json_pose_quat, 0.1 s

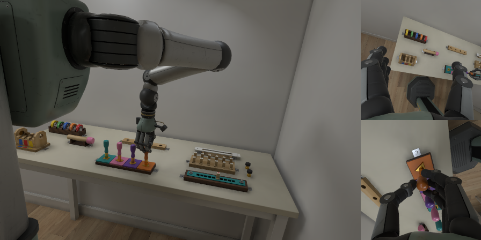R 418 -236 108, 1 0 -100, -94 35 -1, 18, tips 0 -16 145, 23 10 145, 0 20 147, -23 10 145. L 432 383 439, 62 -18 -77, 2 -97 25, 126, tips 0 76 145, 23 -74 147, 0 -74 147, -23 -74 147. Base. Camera -411 -427 520, 95 6 -30, 9 -99 9
{"right": {"position": [0.418, -0.236, 0.108], "rotation": [0.005, -0.570, 0.821, -0.002], "gripper": 0.018, "thumb": [0.000, -0.016, 0.145], "index": [0.023, 0.010, 0.145], "middle": [0.000, 0.020, 0.147], "ring": [-0.023, 0.010, 0.145]}, "left": {"position": [0.432, 0.383, 0.439], "rotation": [0.114, 0.939, 0.050, 0.322], "gripper": 0.126, "thumb": [0.000, 0.076, 0.145], "index": [0.023, -0.074, 0.147], "middle": [0.000, -0.074, 0.147], "ring": [-0.023, -0.074, 0.147]}, "base": [0.000, 0.000, 0.000]}

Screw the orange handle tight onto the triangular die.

{"right": {"position": [0.418, -0.238, 0.108], "rotation": [0.004, -0.355, 0.935, -0.003], "gripper": 0.003, "thumb": [0.000, -0.009, 0.142], "middle": [0.000, 0.008, 0.143], "ring": [-0.023, 0.009, 0.145]}}
